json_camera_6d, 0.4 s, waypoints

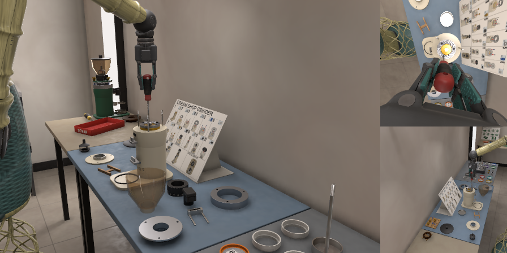R -164 -163 1318, 1 96 27, 99 -4 11, 31. Base. Camera 594, -1 -96 -27
{"arm": {"position": [-0.164, -0.163, 1.318], "rotation": [-0.118, -0.263, 0.957, 0.993, -0.041, 0.111], "gripper": 0.031}, "base": [0.000, 0.000, 0.000]}

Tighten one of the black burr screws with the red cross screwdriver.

{"arm": {"position": [-0.164, -0.162, 1.317], "rotation": [0.374, -0.235, 0.897, 0.927, 0.083, -0.365], "gripper": 0.000}, "base": [0.000, 0.000, -0.001]}
